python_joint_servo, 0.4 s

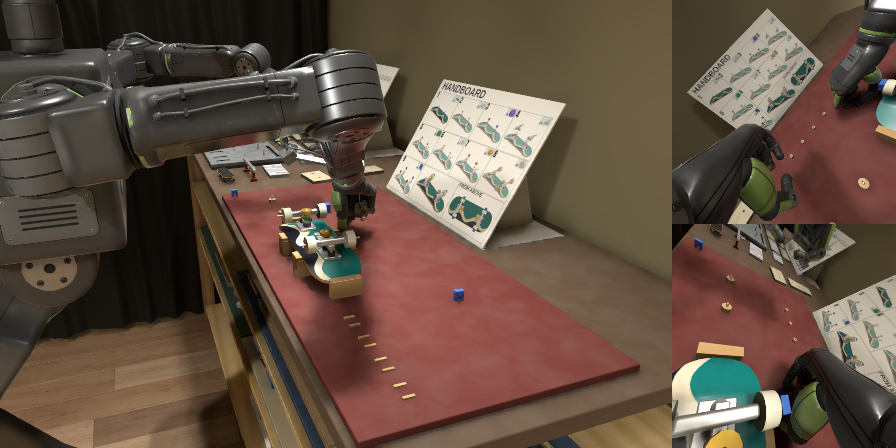R joints 98 10 -116 88 80 -32 31, 492 95 19, -1 0 -100, 55 84 -1, 2, tips 18 34 106, 18 59 107, 6 43 71, -10 40 63, -21 39 56. L joints 111 75 -108 115 82 -55 24, 470 304 131, 0 0 -100, -94 34 0, 12, tips 17 -28 106, 17 -66 108, 7 -43 74, -10 -41 66, -22 -39 59. Torso joints 400. Base. Camera 136 -851 425, 31 88 -36, 94 -34 -1
right.servo_j([1.709, 0.168, -2.029, 1.528, 1.401, -0.550, 0.538])
right.gripper.move(0.002)
right.move_thumb(0.018, 0.034, 0.106)
right.move_index(0.018, 0.059, 0.107)
right.move_middle(0.006, 0.043, 0.071)
right.move_ring(-0.010, 0.040, 0.063)
right.move_little(-0.021, 0.039, 0.056)
left.servo_j([1.931, 1.315, -1.887, 2.011, 1.424, -0.956, 0.413])
left.gripper.move(0.012)
left.move_thumb(0.017, -0.028, 0.106)
left.move_index(0.017, -0.066, 0.108)
left.move_middle(0.007, -0.043, 0.074)
left.move_ring(-0.010, -0.041, 0.066)
left.move_little(-0.022, -0.039, 0.059)
torso.move(0.400)
base.move(0.000, 0.000, 0.000)

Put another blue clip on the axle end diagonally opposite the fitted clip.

right.servo_j([1.724, 0.170, -2.025, 1.535, 1.417, -0.556, 0.533])
right.gripper.move(0.000)
right.move_thumb(0.018, 0.040, 0.103)
right.move_index(0.019, 0.053, 0.104)
right.move_middle(0.006, 0.043, 0.067)
right.move_ring(-0.010, 0.040, 0.059)
right.move_little(-0.021, 0.040, 0.054)
left.servo_j([1.929, 1.316, -1.888, 2.011, 1.421, -0.953, 0.414])
left.move_thumb(0.017, -0.027, 0.106)
left.move_index(0.018, -0.066, 0.108)
left.move_middle(0.007, -0.044, 0.073)
left.move_little(-0.021, -0.039, 0.059)
torso.move(0.402)
